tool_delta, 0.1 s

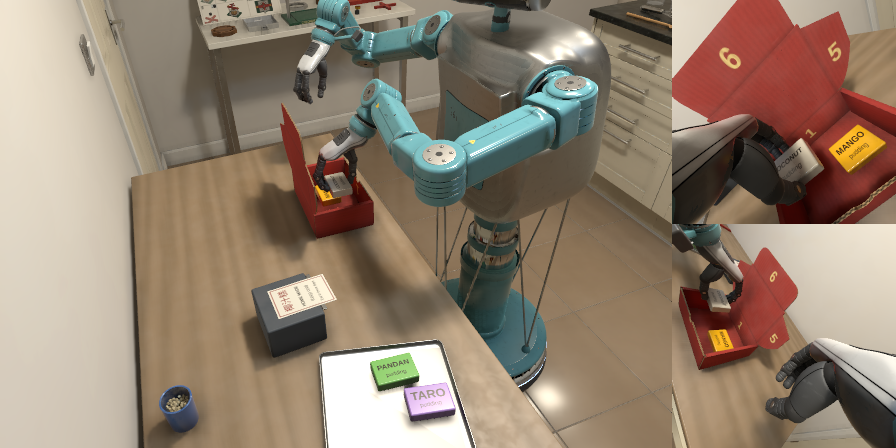R -92 568 1280, 0 100 0, -71 0 -70, 27, tips 15 26 125, 21 68 126, 4 68 125. L -35 662 998, -1 100 -2, 95 1 32, 45, tips 15 -16 125, 21 -75 125, 4 -76 125. Base. Camera 769, -4 62 78, 100 6 0

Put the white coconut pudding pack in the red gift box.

R500500500500500500501t500500500i500500500m500500500 L504500501500501500485t500490499i500507499m500504499 B500500500
